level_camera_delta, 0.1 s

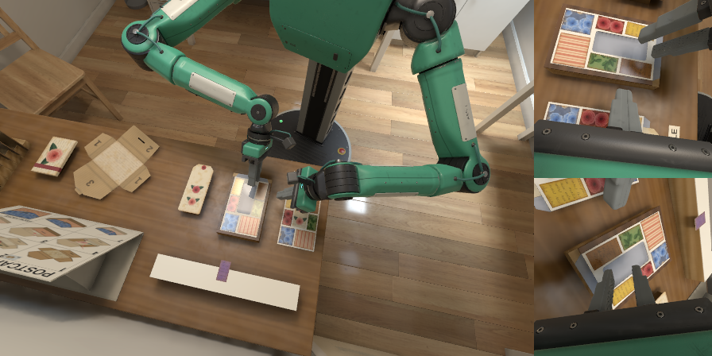R -41 700 311, -14 78 -61, -34 -62 -71, 25. L 40 698 259, -61 78 13, 20 0 98, 0. Base. Camera 781, 0 91 41, 100 0 0

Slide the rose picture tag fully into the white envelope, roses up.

R480491508499516489500 L500500500 B500500500
